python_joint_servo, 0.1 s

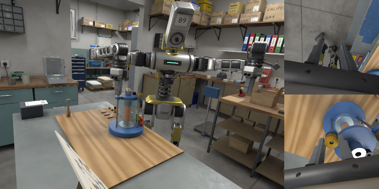R joints 93 65 -83 106 -86 99 -35, 418 -310 1087, 0 0 -100, -97 23 0, 29. L joints 100 69 -80 104 -81 109 -108, 402 350 1151, 0 0 -100, 59 -81 0, 37. Torso joints 485. Base. Camera 1218 -205 1301, -96 2 -26, 0 100 9
right.servo_j([1.626, 1.141, -1.449, 1.859, -1.499, 1.725, -0.609])
right.gripper.move(0.029)
left.servo_j([1.753, 1.210, -1.388, 1.807, -1.418, 1.900, -1.879])
left.gripper.move(0.037)
torso.move(0.485)
base.move(0.000, 0.000, 0.000)

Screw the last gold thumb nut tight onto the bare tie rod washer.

right.servo_j([1.618, 1.144, -1.442, 1.854, -1.497, 1.727, -0.119])
right.gripper.move(0.019)
left.servo_j([1.754, 1.210, -1.388, 1.808, -1.418, 1.900, -1.878])
